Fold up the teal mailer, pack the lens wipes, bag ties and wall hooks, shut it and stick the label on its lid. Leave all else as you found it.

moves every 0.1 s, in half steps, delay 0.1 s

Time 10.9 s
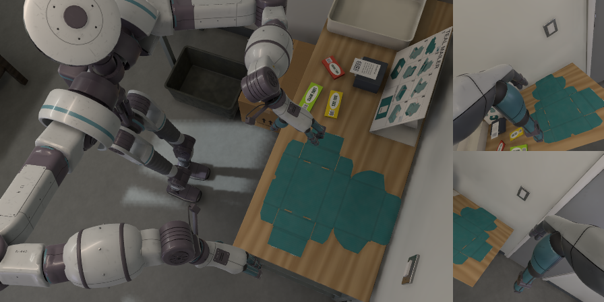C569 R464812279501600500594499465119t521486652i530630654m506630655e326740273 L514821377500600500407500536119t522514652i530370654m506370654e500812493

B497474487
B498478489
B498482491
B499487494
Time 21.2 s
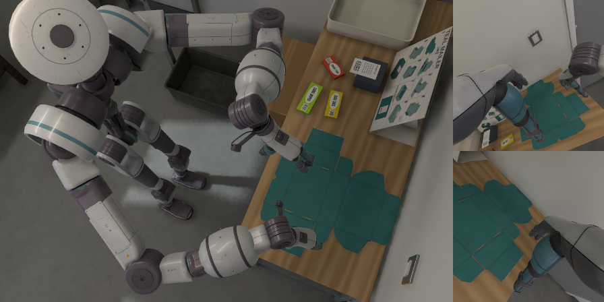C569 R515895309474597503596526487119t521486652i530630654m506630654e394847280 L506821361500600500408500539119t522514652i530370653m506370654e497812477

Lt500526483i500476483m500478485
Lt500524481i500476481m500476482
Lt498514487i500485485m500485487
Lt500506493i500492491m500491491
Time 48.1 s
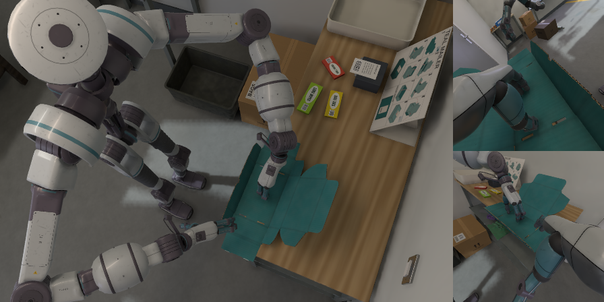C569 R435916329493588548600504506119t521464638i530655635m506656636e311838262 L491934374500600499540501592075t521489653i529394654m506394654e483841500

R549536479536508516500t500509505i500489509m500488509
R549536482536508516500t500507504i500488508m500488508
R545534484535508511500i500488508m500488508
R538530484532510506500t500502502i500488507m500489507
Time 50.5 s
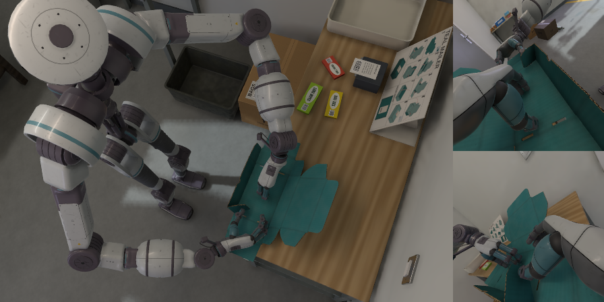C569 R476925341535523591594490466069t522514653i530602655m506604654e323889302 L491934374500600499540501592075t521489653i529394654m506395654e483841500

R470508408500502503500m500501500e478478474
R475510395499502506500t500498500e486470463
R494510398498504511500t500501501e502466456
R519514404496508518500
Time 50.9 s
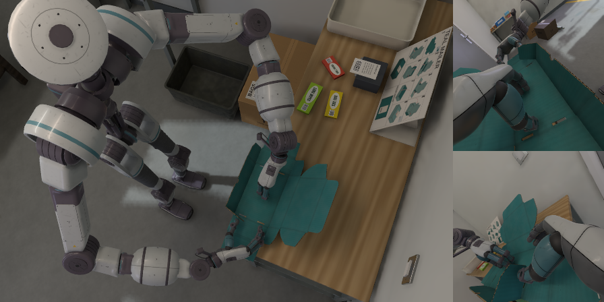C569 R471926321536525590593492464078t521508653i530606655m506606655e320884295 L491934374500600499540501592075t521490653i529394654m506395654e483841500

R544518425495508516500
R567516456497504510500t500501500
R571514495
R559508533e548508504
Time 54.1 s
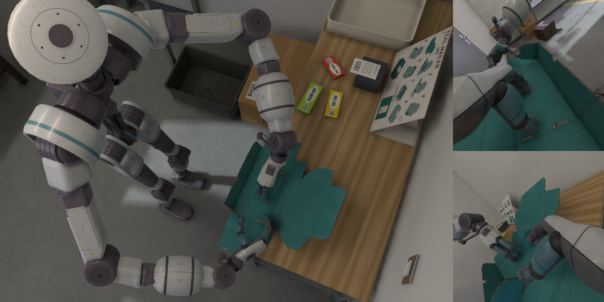C569 R478925333501531595600500499069t523514653i530603655m506604654e343879288 L491934374499600499541501591076t521492653i531396654m506395654e483841500

R485504479500510500500t499501501i500501501m500503501
R469498451500518500500t499479500i500518500m500519500
R459498434498522497500t500468498i500529498m500527498
R456500430495524494500t500467496i500530497m500526498e420486492
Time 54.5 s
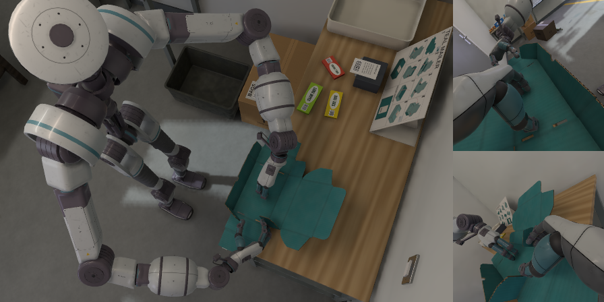C569 R473925327510532594599500490079t521511654i530608655m506612655e332878286 L491934374500600499541501591076t521492653i531396654m506395654e483841500

R454504427489530488500t500479496i500519497e411488501
R452506421481534481500e403500519
R451506420478536477500e401514541
R452510421475538476500
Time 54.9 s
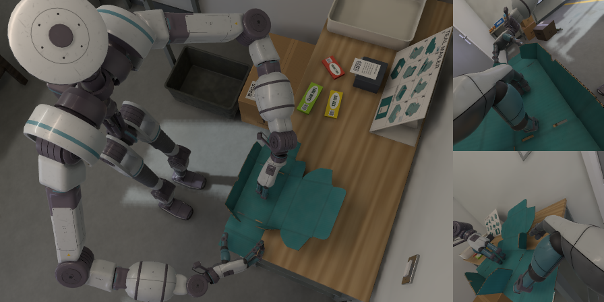C569 R464925309535539585594486468119t521484650i530632652m506633653e312877289 L491934374500600499541501591076t521492653i531396654m506395654e483841500

R458516429477534479500
R469526444483528483500
R486544468490516490500
R503558490498506497500e516536543
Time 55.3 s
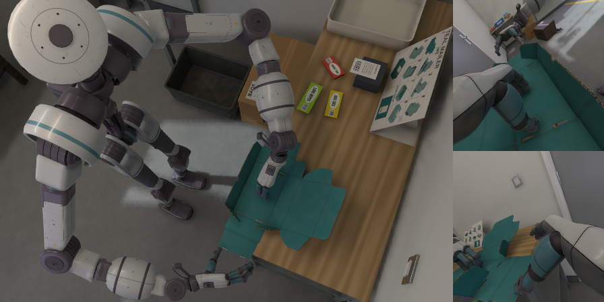C569 R456928295559544568581466452119t521483650i530632652m506633653e301885304 L491934374500600499541501591076t521492653i531396654m506395654e483841500

R518550511e525526527
R523532528e519518519
R524516539e512512513
R525502541e506508508
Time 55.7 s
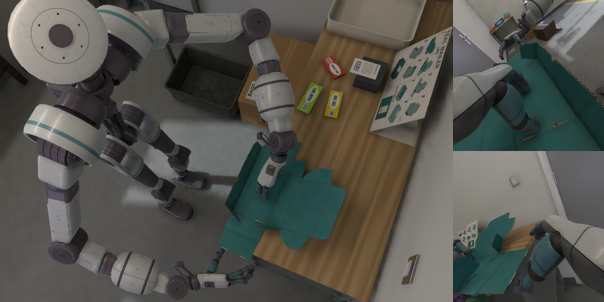C569 R460937299560544567580466451119t521483650i530632652m506633653e306890309 L491934374500600499541501591076t521492653i531396654m506395654e483841500

R521474529e497494490
R515446517503500500500e486474468
R514436519511494505500e492462449
R517448537522488509500e509460441
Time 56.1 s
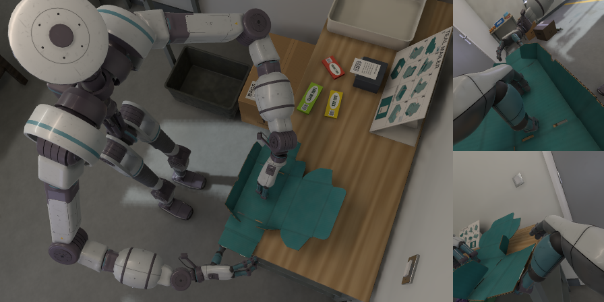C569 R463928305559543568581467451119t521483650i530632652m506633653e305885303 L491934374500600499541501591076t521492653i531396654m506395654e483841500

R534470550531482519500
R547488550534482530500
R534502530523488525500t502500501
R512506509
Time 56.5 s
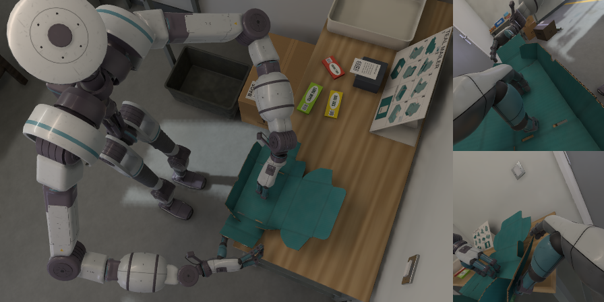C569 R470922316544534583590490457119t520483650i530632652m506633653e315876287 L491934374500600499541501591076t521492653i531396654m506395654e483840500

Rt503502501
Rt503501500
R506502501501500502500t502504502i500499501m500499501
R519512506508498507500t501506502i500496502m500495501
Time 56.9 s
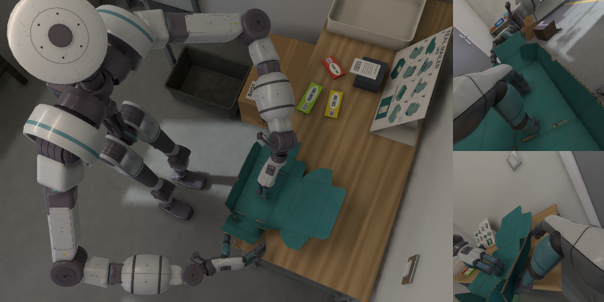C569 R469922316542534584590493458119t521484651i530633652m506633653e315875287 L491934374500600499541501591076t521492653i531396654m506395654e483841500

R533522508513498515500t500510503i500492503m500492502
R540526508519498519500t500511502i500489502m500490501
R545522504520498520500i500489501m500489500
R547516500521498519500t502507501i500490500m500489500
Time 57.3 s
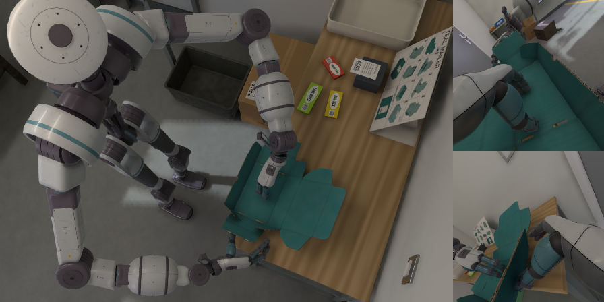C569 R476925318537528589591507460110t520492653i530622655m506624655e326875284 L491934374500600499541501591076t521492653i531396654m506395654e483841500

R548508492522500516500t502506501i500497500m500496500e558494487
R544508490518500514500t502506500i500497499m500496500e552494489
R542508489513500511500t502505500i500497500m500497500e547496493
R537508493509498508500t502505500e543498498
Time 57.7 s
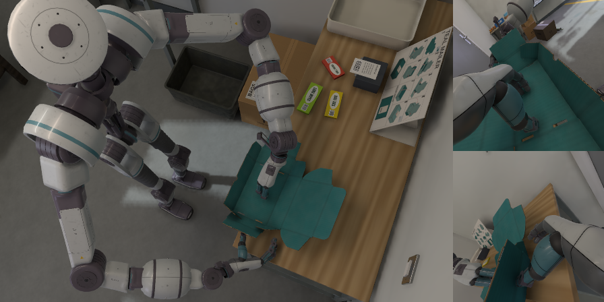C569 R485927317533518593590523463097t520498653i529616655m506616654e338874283 L491934374500600499541501591076t521492653i531396654m506395654e483841500

R532506494505498506500m500499500
R522504493t502508501i500496500m500498500
R509506498500500503500t502513501i500493500m500496500
R503504500t501502500i500501500m500499500
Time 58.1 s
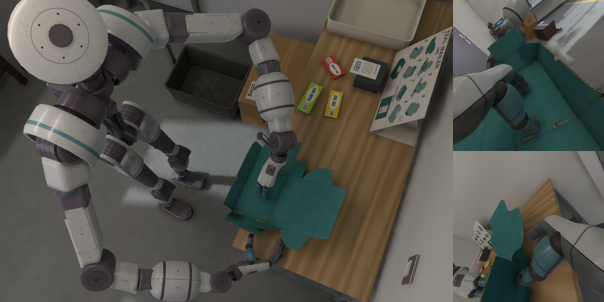C569 R490927316531516594590527466089t520503653i529612655m506613655e343874283 L491934374500600499541501591076t521492653i531396654m506395654e483841500

Rt501498500m500501500
R506502501500500500500t501495500
R521504522501486502500t502495500
R538504544501470504500
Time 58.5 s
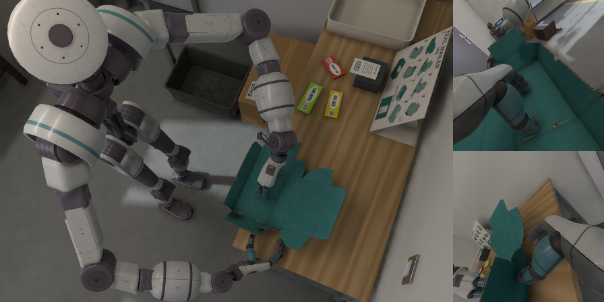C569 R490927316529516594591527467089t520504653i529613655m506613655e346874283 L491934374500600499541501591076t521492653i531396654m506395654e483841500

R535502551498464501500t501497500
R520502545498468497500
R493498535495482494500t499500500
R472492526493496490500t500501500e468498491
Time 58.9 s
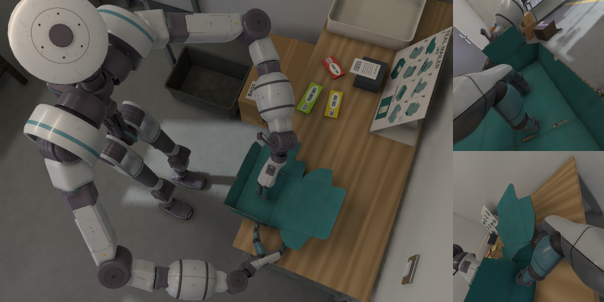C569 R495927327506516598596526490093t522500653i529614655m506613655e359875286 L491934374499600499541501591076t521492653i531396654m506395654e483841500

R461490521493502488500t500503500i500499500m500499500e445500489
R461490521495504486500t500508501i500495501m500497500e442506495
R463492520498504487500t500513501i500491501m500495500e444508499
R467488519t500509501i500493501m500497500
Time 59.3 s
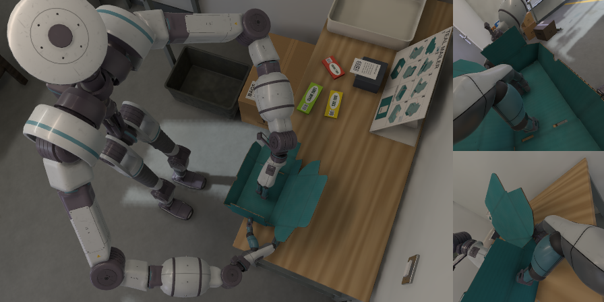C569 R486924331509521597598516488087t521505654i529614655m506612655e347875284 L491934374500600499541501591076t521492653i531396654m506395654e483841500

R479482515505506516500t501504500i500494500m500497500
R494474512508510541500t501499500i500496500
R506474515510516547500t503497500i500497500m500497500
R511482522508518541500t504498500i500499500m500496500
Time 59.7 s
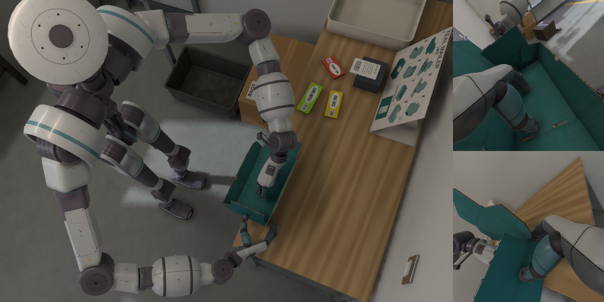C569 R482920333510519598593533483082t518509654i529610655m506613655e345865275 L491934374499600499541501591076t521492653i532396654m507395654e483841500

R512502533505514524500t504498500i500501500m500496500
R512518541501506504500t504499500
R509532533499500488500t503500500
R503536515496500478500i500501499m500495500
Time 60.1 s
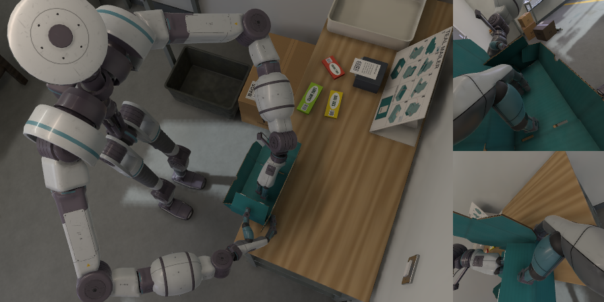C569 R485920338516519597587543477088t522504653i529610655m506614654e346864275 L491934374499600499541501591076t521492653i532396654m507395654e483841500

R499528506495502484500t498501500
R500518503t494501500
hold
Ri500501500
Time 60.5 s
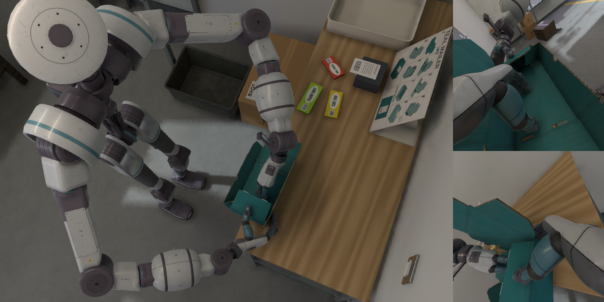C569 R485923339517519597591535477088t530502653i529611654m506612654e344869278 L491934374500600499541501591076t521492653i531396654m506395654e483841500

L502524503t501496501i498503501m499502501
L496496508501500494500t501489500i498507500m499504500
L485458513498502491500t502480500i498513500m500507500
L469426513497504490500t502474497i500518498m500510498
L456416510498504491500t501477497i500516498m500511499e505452534
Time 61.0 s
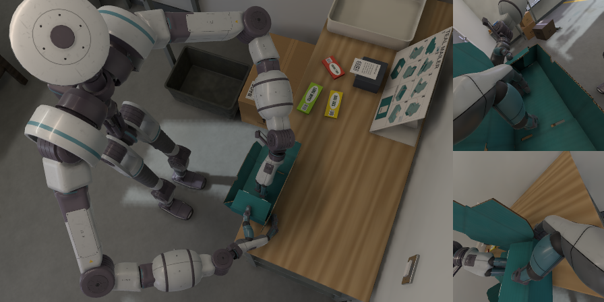C569 R485924339517519597590536477090t531500653i529611654m506610654e344869278 L489928376504600497542501591056t522478653i529405654m506400654e483836506

Rt491503500i500501500m500503500 L446440507t499506501i500499501m500500501e504466522
Rm499500500 L468474504t499510502i500496501m500500501e502486509
Rm500499500 Lt499508502i500498501m500501501
Rm500501500 Lt500496500i500507500m500508500
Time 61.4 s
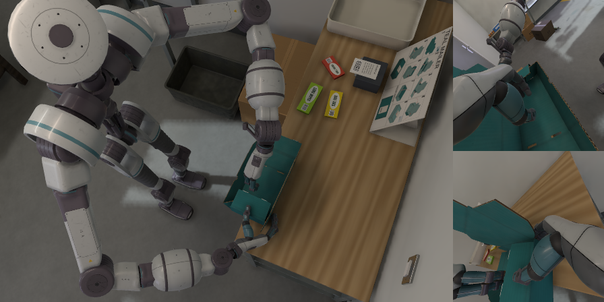C569 R485923339518519597591535477090t530501653i529612654m506612654e344869278 L481917378507600497544499590047t522475653i530410654m506404654e484832509

Rm500499500 Lt500491500i500510500m500510500
Rm500502500 Lt500495500i500504500m500511500
R500500500500500500500t490503500i500501500 L500500500500500500500t500496500i500504500m500505500
Rt489503500 Lt500497500m500505500
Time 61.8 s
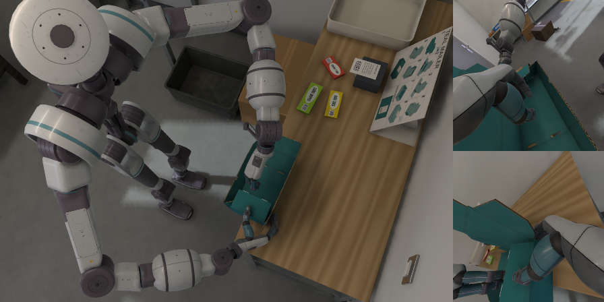C569 R485923339517519597590536477091t529501653i529612654m506612654e344868278 L481917377507600497544499590031t522468653i530418654m506416654e484832509

Rt489503500 Lm500503500
Rt490504500 Lt500496499i500503499m500502499
Rt489504500 Lt501486497i500509498m500505499
Rt489505500 Lt502478494i500515496m500507498
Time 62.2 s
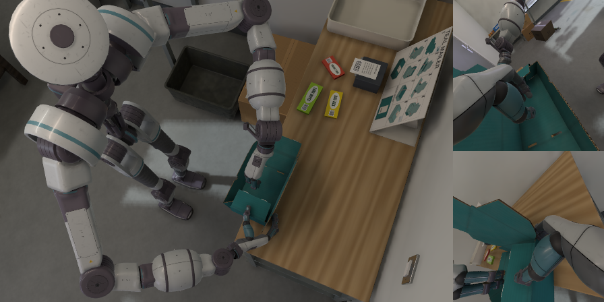C569 R485922339517518597590536477092t525501653i529613654m506613654e345868277 L481917377507600497544499590024t522464653i529421654m506419654e484831509

R496514501498500497500t489505499 L506508501t501484495i500511497m500506498
R494520502496502495500t488505499 L516518501t499507502i500494502m500498501
R494522502496502495500t487505499 L493502500500500503500t498516504i500488503m500495502
R497520502t484505499 L448470501
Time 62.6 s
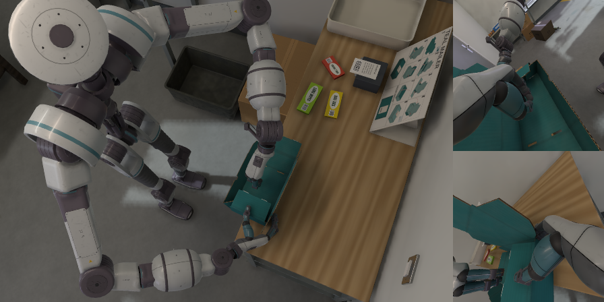C569 R485923339518519597590535476091t528501653i529613654m506613654e344869278 L483919378507600497544500590007t522453650i530428653m506424653e484832509

R497516502t481506499 L416458500
Rt480507499 L400474496t500502501e499498506
Rt479507499 L395494493e499512496
R498516501496500495500t477507498 L398502490
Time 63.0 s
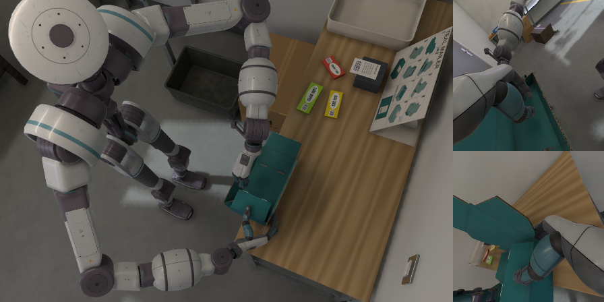C569 R485923339518519597590536476091t528501653i529613654m506613654e344869278 L464912377506600497544500590024t521464653i530420654m506420654e483832511

R498516501t476507498 L416520487
Rt474508498 L441536481
R496514501t474508498 L468548476
R496514501t473509497 L494548475
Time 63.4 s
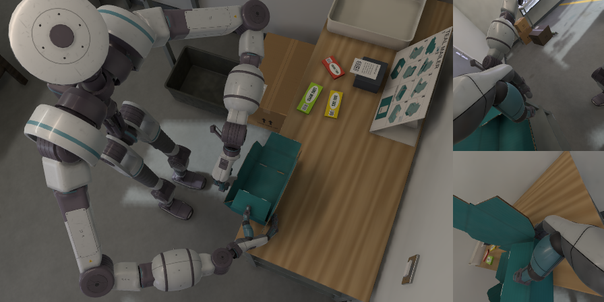C569 R485923339518519597590536476091t527502653i529613654m506613654e344869278 L447917374506600497544500590023t521464653i530420654m506420654e482841506

R494510502t472509497 L514532475
R492508503495502494500t472509496 L529514479
R491506502t472508496 L537502480
R491504502496502495500 L543504481
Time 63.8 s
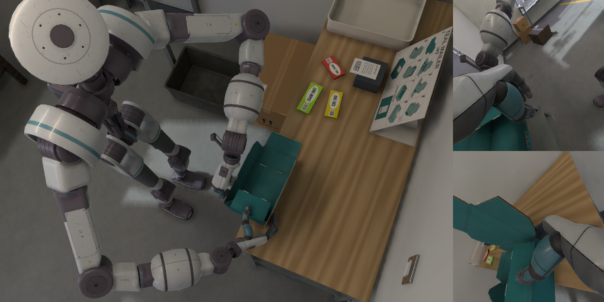C569 R484922340519519596590536475089t519504653i529613654m506614654e343868277 L450923369506600497544500590023t521464653i530420654m506422654e483842501

R494504499t481506497 L534504485m499498501e509488486
R496504498
R497514500t486503498 L508498497m499498501
R496530501t488500498m500497500 L502498499
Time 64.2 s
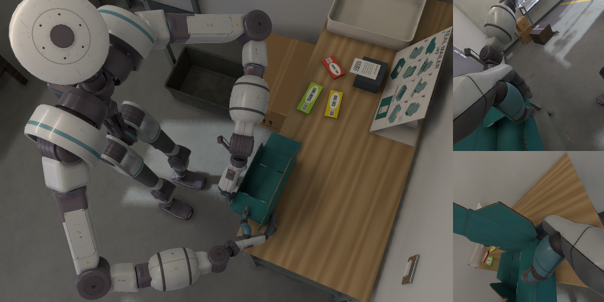C569 R484921340520520596590535474085t511509652i529613654m506615654e342867276 L455923367506600497544500590023t521464653i530420654m506421654e484840500

R496536501t489499498 L496482495
R494534502t489498498 L492458489m500497501
Rt488499498 L495446474m500499500
L500450460m501500500
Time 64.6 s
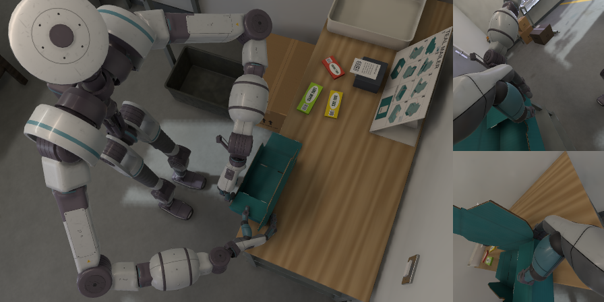C569 R484924339520519596590536475090t521502653i529613654m506613654e342869278 L454916365506600497544500590024t521464653i530420654m505419655e485838498

L512470442m500501499
R497518502m499498501 L529490424
Rt484505499 L530504423
Rt484506499 L524516438e506506441
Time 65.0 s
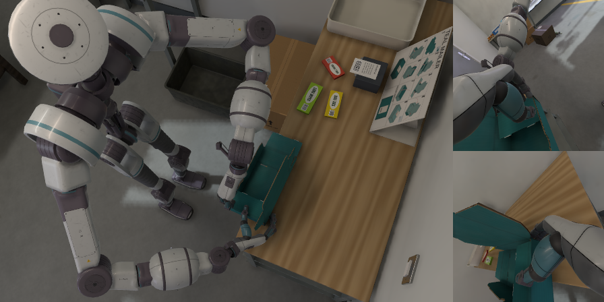C569 R484924340520519596590536474093t522500653i529613654m506613655e342869278 L458911352506600497544500590024t521464653i530420654m506419654e488838484

Rt483507499 L514532462499500498500e502510462
R496514505m500499500 L505544484
Rt482508498 L499538496
Rm500499499 L500518500
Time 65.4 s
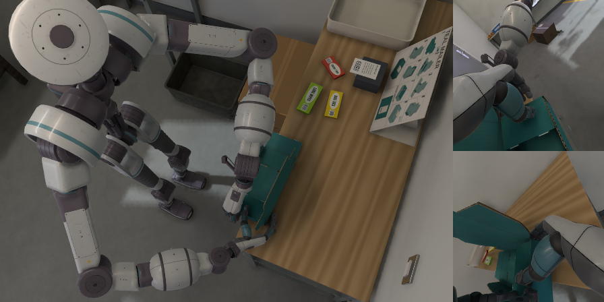C569 R484924340520519596590536474094t522499653i529613654m506613655e342869278 L460917344506600497544500590025t522465653i530420654m505419654e488841478

Rt483510499
Rt483510499
Rt483511499 Lt499500500i500499500
R501514502 Lt499501500m500499500
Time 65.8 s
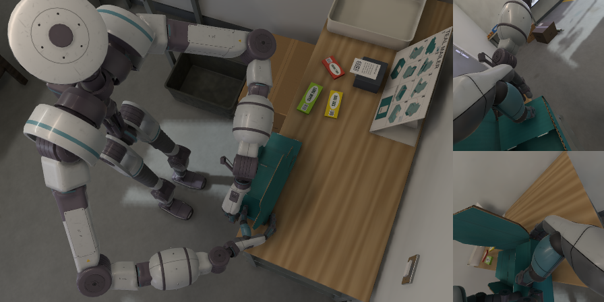C569 R483924340520519596590536475093t522499653i529613654m506614654e342869278 L459917345507600498544499590025t522465653i530420654m505419654e488841478

R500510500t483512499
R500506500 L507512500
R499504498t484513499
R500506497 L506502501
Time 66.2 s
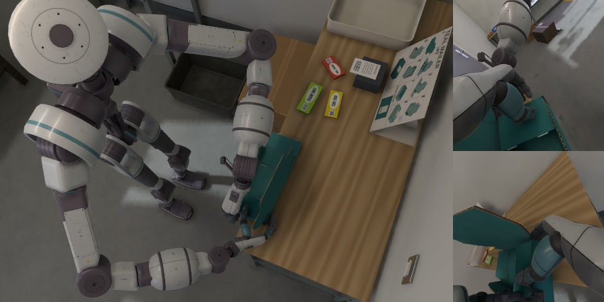C569 R483923340519520596590536475092t520501653i529613654m506615654e342868277 L459918344507600498544499590026t522465653i530419654m505419654e488841478

L504486499
Rt487510499m500496500 L504470499
L502462499
Rt488507499 L498474501
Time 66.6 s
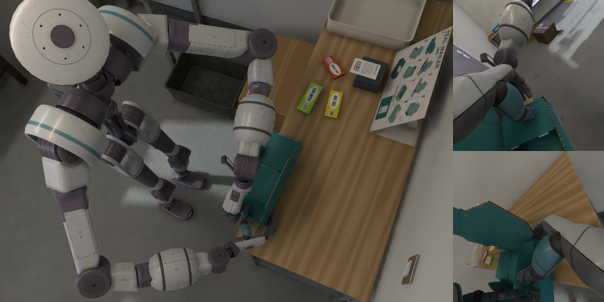C569 R484923339520520596590535474087t519506654i529613654m505614654e342868277 L460913344506600497544500590026t521465653i530419654m505418654e489839479

Rt488505499m500496500 L498490501
Rt489505498
Rt489504498
Rt490503498
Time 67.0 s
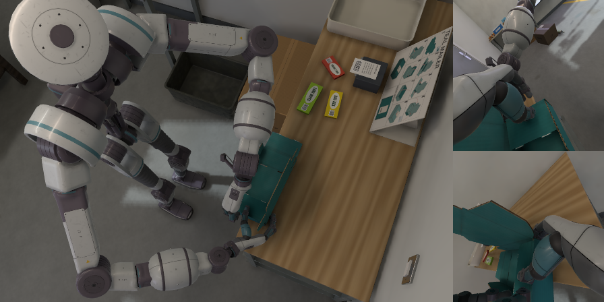C569 R483923339520520596590535474087t519506653i529613654m505614654e342869277 L460910344506600497544500590026t521465653i530419654m505418654e489838479

Rt490503499m500495500
Rt490502499
L499502498
Rt491502499m501496500
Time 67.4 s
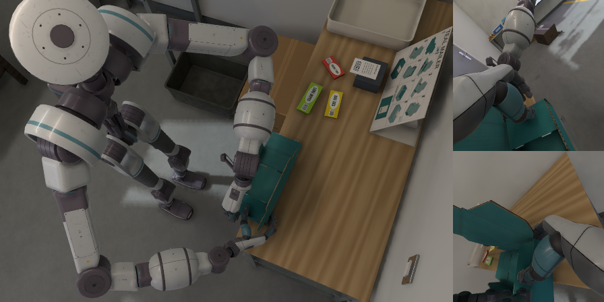C569 R484923340520520596590535474088t519505653i529613654m506613654e341869278 L460910344506600497544500590026t521465653i530419654m505418654e489838479

Rt492502500
Rt492502500
Rt492502500
Rm499498500 L497502510t500499500i500501500m500501500
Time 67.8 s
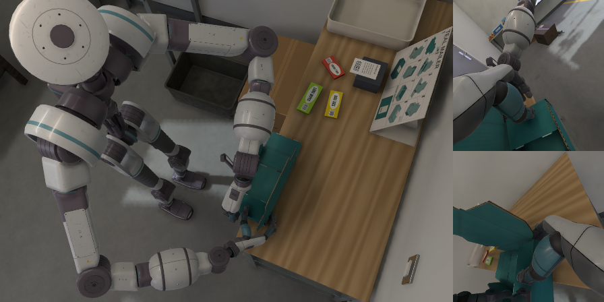C569 R483923339520520596590534474089t520503653i529613654m507612654e341869278 L460910344506600497544500590026t521465653i530419654m505418654e489838479

L488504548t501496499
Rt493502499 L478508588500502500500t500499500
L473508609e485488601
L474510603
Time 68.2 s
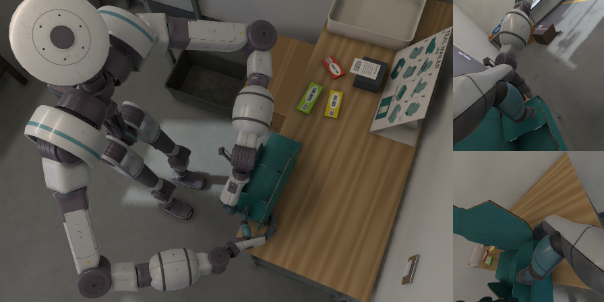C569 R483923339520520596590535474089t521503653i529613654m506612654e341869278 L457911357507600497544500590023t521463653i530420654m505419654e487837494

Rm499499500 L478520575501502502500
R499508498t493501500m499499501 L480536544
R499506498t494501500 L487550509
R497504500500502497500 L495554486
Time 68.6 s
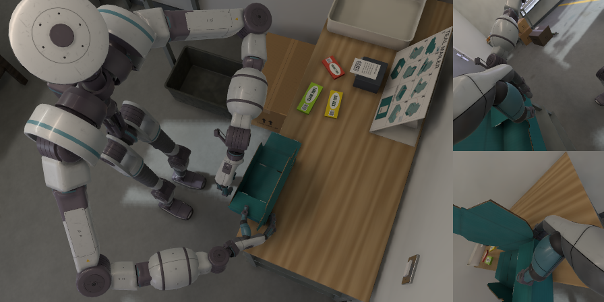C569 R483923340520520596590534474089t520503653i529613654m505612655e341869278 L452917372506600497545500589024t521464653i530420654m505419654e483839504

R496500501m500499500 L512536476
R494494502499504498500m500500499 L523514478
R496494501t496501499 L519502489
R497500500500500500500 L506502498
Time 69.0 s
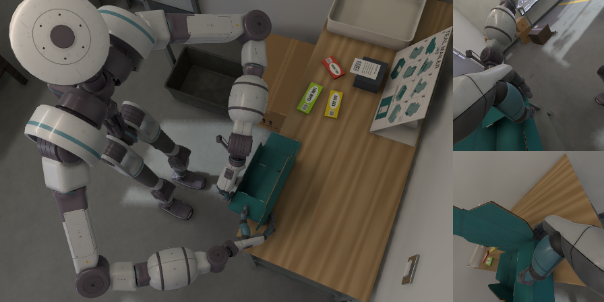C569 R483922340522520595590533472090t517504653i529613654m505616655e340868277 L455923367506600497546500589024t521464653i530420654m506420654e484841499

R498516501t499500500 L502500499
R498528501t500499500m501495500 L500490497
R497526502m501494500e502512509 L494468492
R498516501t497500500 L490448483e513478488
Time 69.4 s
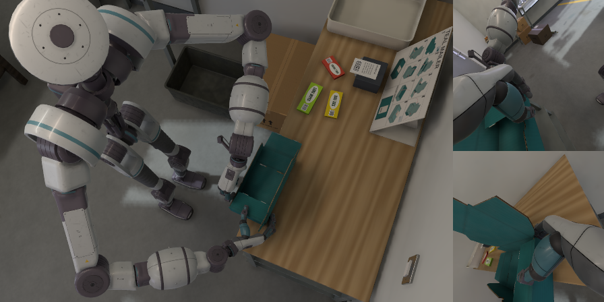C569 R483924340522520596590534473090t523503653i529613654m506614654e340870278 L455921367506600497545500589024t521464653i530420654m506420654e484840499

Rt495500500 L494448468m500500501e517478473
Rt494501500m499497500 L504460452
R496512501 L517482433
R497510500t492503499 L529496421m500500499
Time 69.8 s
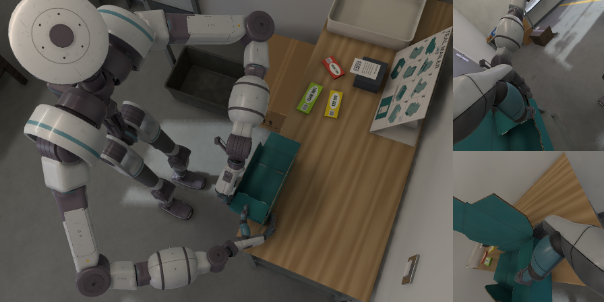C569 R483925340522520596590534473092t525501653i529613654m507613654e340869278 L454911359506600497545500589024t521464653i530420654m506420655e488837490

L526512431
Rt491503499 L518524450
Rt490504500 L507538472
L500544490
